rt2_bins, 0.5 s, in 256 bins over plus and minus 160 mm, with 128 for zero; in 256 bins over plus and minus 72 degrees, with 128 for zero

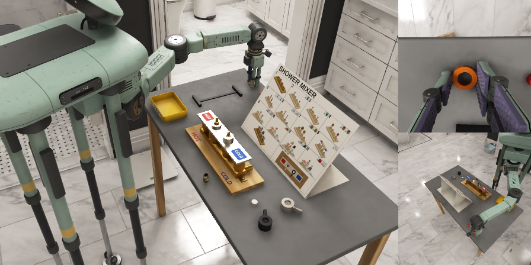R 897 -47 20, 0 0 -100, -35 -94 0, 31. Base. Camera -396 -980 1022, 55 54 -64, 70 -71 0

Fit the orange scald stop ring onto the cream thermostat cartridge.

0 101 116 164 128 128 116 196 128 128 128
